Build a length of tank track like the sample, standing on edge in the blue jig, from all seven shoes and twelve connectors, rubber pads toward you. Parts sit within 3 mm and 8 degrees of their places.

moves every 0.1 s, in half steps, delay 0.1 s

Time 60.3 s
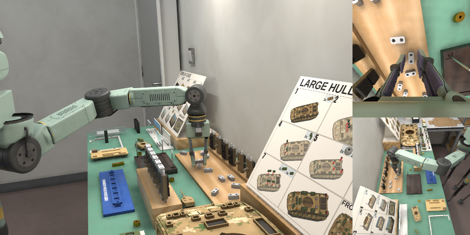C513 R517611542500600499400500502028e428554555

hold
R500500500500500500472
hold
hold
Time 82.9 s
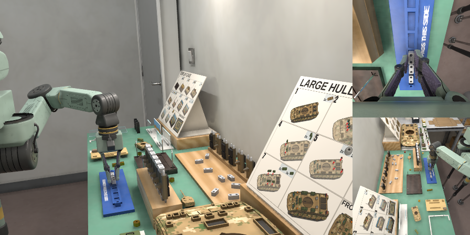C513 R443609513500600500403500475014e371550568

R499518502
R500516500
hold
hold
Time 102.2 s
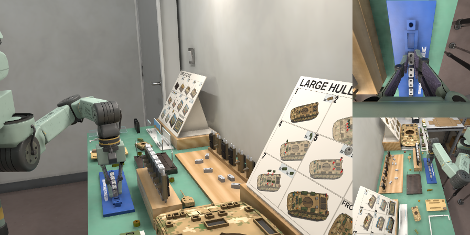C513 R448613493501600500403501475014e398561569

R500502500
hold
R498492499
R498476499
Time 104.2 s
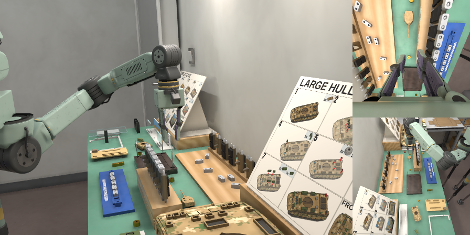C513 R497575503499600499404499471028e425542553

R599544517
R593550516
R589558517503498497500
R586564518
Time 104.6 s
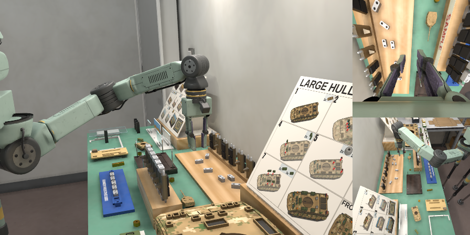C513 R520586508499600499405499470028e441548543

R577570516
R561576512501500498500
R539572508
R520558503
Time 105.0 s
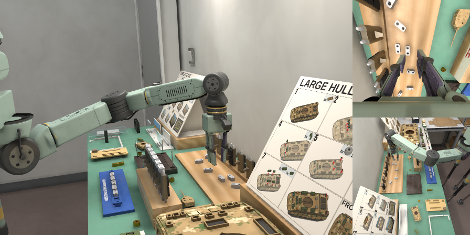C513 R532599510499600499405499470028e448554538

R508536502
R502516501
hold
hold
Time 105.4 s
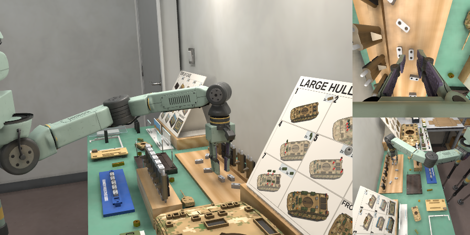C513 R534606510500600500405500470028e449558538

hold
hold
R496512501
R491524504
R493530504
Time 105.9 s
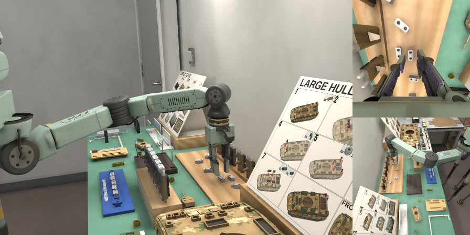C513 R533608511500600500405500470028e448560539

R498528501
R498518499
R500506500
hold
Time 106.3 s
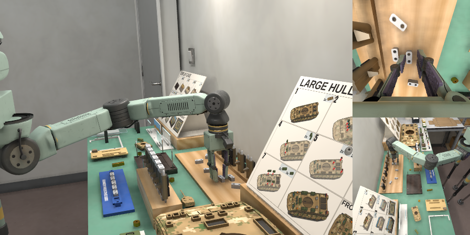C513 R533612511500600500405500470028e448562540

R501500498500500500472
hold
hold
hold
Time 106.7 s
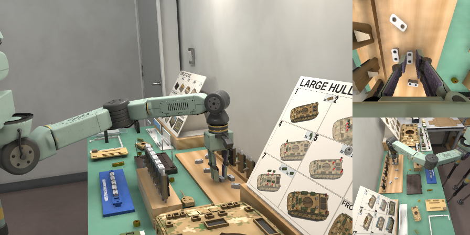C513 R533612511500600500405500470018e448562540

hold
hold
hold
hold
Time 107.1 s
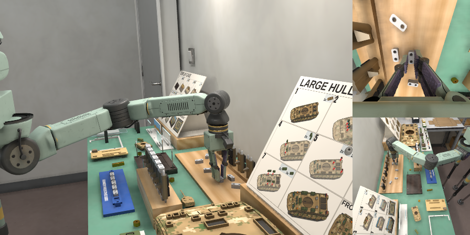C513 R533612511500600500405500470014e448562540

R500482500
R496462499
R483440495
R467424491
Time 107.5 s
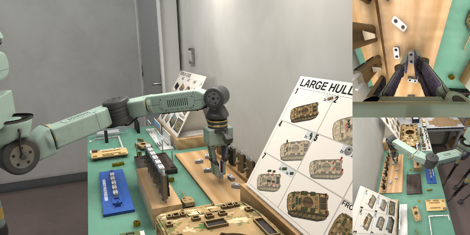C513 R532607511500600500405500470014e447560540

R452418486
R439420480499502502500
R429426478
R426428477499502502500
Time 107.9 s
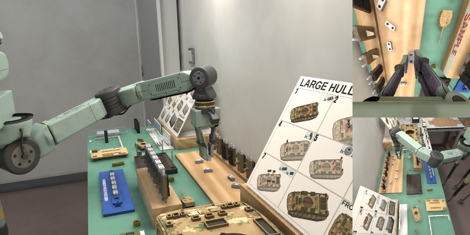C513 R519588506501600500404501471014e439549544

R421432477
R420440475
R414446474499502502500
R410454473
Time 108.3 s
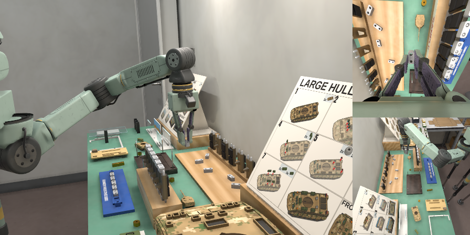C513 R501574501501600500404501472014e430541549

R406466472
R405478469
R403496469499502504500
R403512469
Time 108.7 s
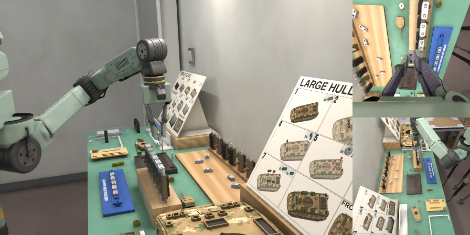C513 R480569494501600501404501473014e419538554

R407530470498502501500
R414546474498502501500
R422564476
R433578479
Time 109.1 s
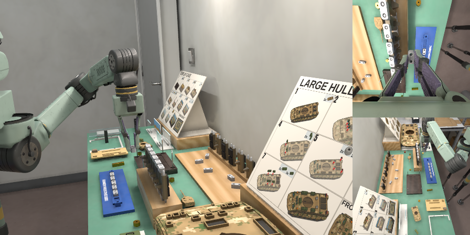C513 R463577488501600501403501474014e413540558

R449586483
R460590488499502502500
R470592490
R481584493
